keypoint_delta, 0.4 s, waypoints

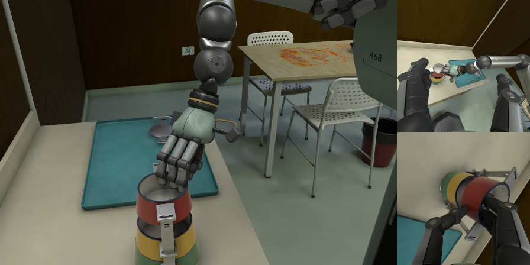R -36 410 546, -27 85 -44, -46 -52 -72, 2, tips 0 -1 139, 23 26 146, 0 19 145, -23 27 145. L 164 34 474, -80 42 42, 26 -37 89, 126, tips 0 76 145, 23 -74 147, 0 -74 147, -23 -74 147. Base. Camera 565, 0 48 88, 100 0 0

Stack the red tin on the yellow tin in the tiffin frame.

R501506499497497497501502504t500504498i500497499m500500500r500497500 L500500500500500499500500499 B500500500
